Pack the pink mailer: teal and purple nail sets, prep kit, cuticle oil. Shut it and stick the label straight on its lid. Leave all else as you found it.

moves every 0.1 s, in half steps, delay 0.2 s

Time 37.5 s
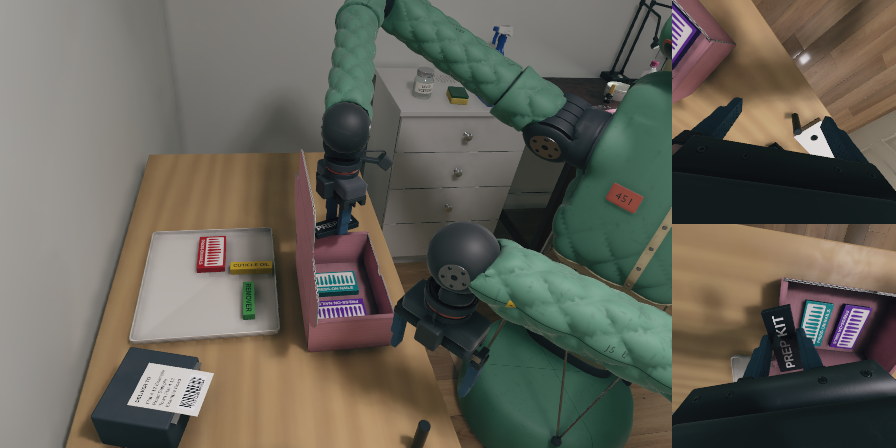C538 R511651435500600500547500412034e530564557 L545651357500600500574500433110e662613312

R519498391499530498500
R515498406500526500497
R511498432498518501500
R509498461498510501497
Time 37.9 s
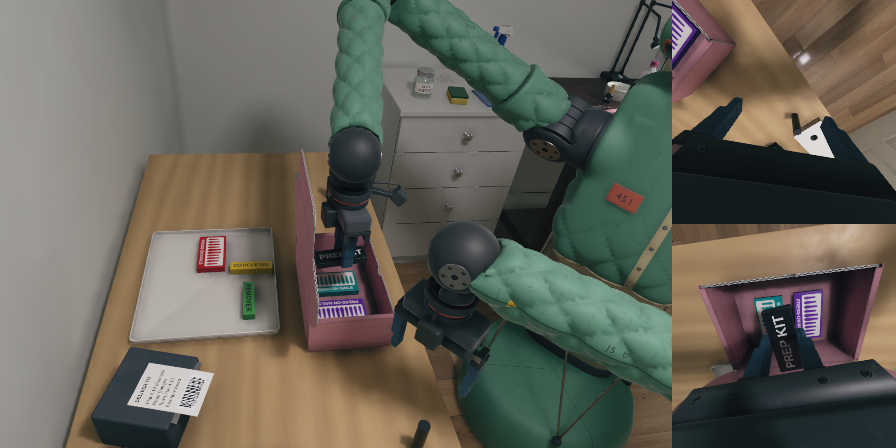C538 R514651412500600501525500403034e529552530 L545651357500600500574500433110e662613312

R507496482497504500497
R504496495497500500497
R503498500500500500497
R503498500500500500497
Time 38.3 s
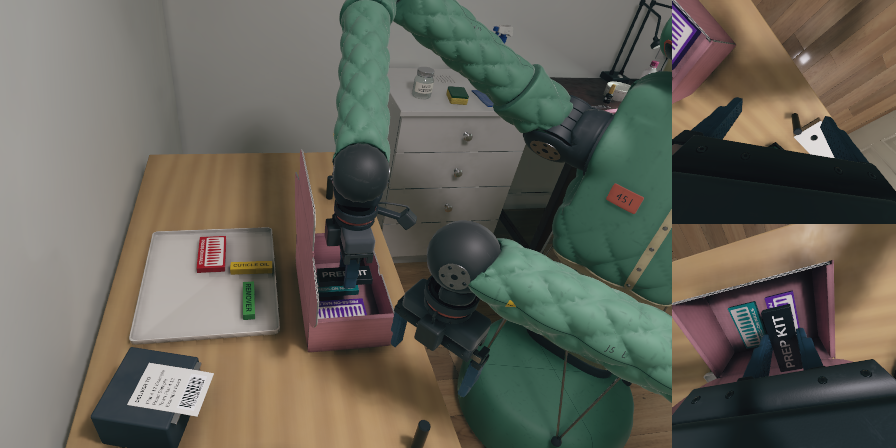C538 R515651402500600500516500401034e529548520 L545651357500600500574500433110e662613312

R502498499500500500497
R502496499500500500497
R502498499500500500497
R503498500500500500497
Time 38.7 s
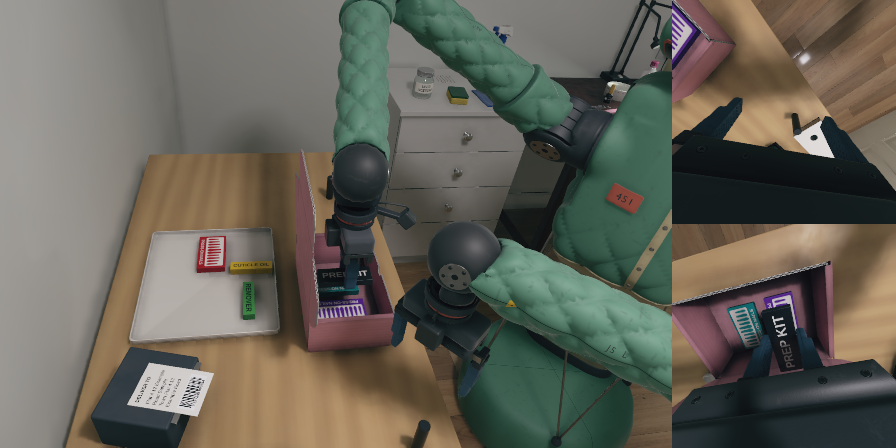C538 R515651402500600500516500401034e529549520 L545651357500600500574500433110e662613312

R501498502501500502497
R503496500501500502497
hold
R503498500500500500497
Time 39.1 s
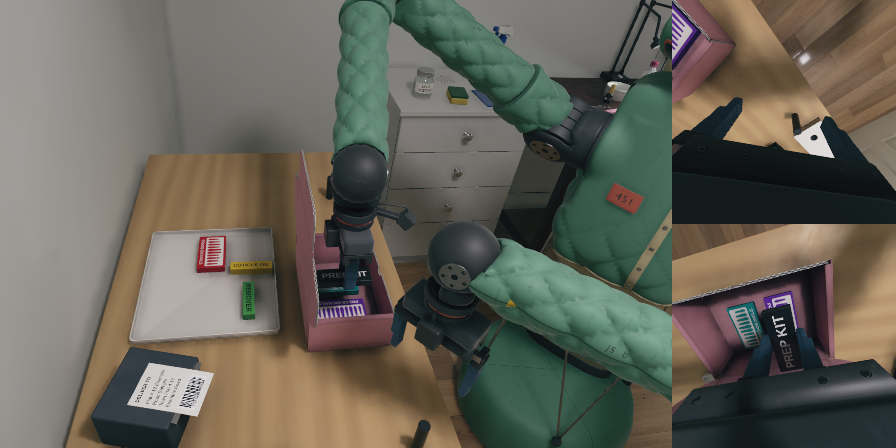C538 R515651402500600500516500401034e529549519 L545651357500600500574500433110e662613312

R501512502500500500497
R501532502498500501497e481526482
R503556500498500501497
R503570500500500500497
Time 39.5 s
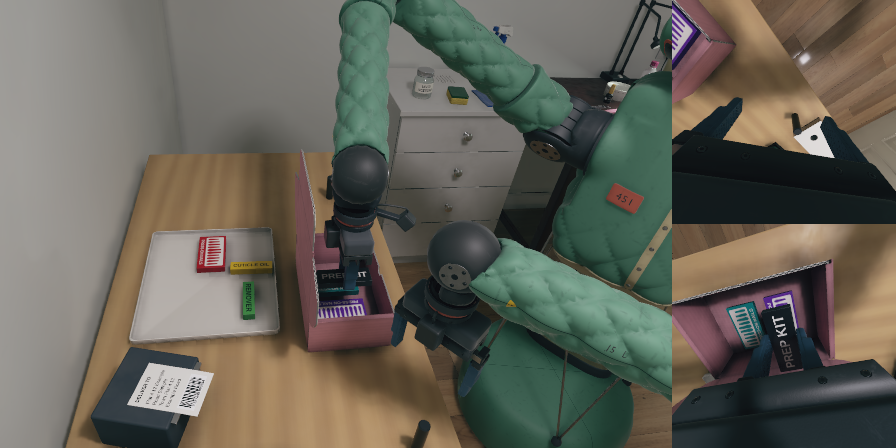C538 R515652402500600500516500401034e529549519 L545651357500600500574500433110e662613312

R504564502500498500497
R504548499500498500497
R503532500500500500497
R503524500
